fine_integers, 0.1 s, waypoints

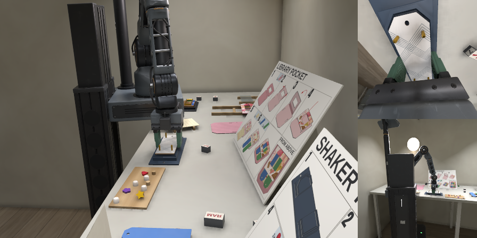R 115 -324 30, 0 -1 -100, 98 -17 1, 57. Base. Camera 120 -1320 401, 3 96 -28, 100 -5 -5
11529,-32406,2973,23992,20145,-17,5671,0,0,0

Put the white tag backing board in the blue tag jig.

11525,-32408,2566,23993,20251,41,4672,25,0,4
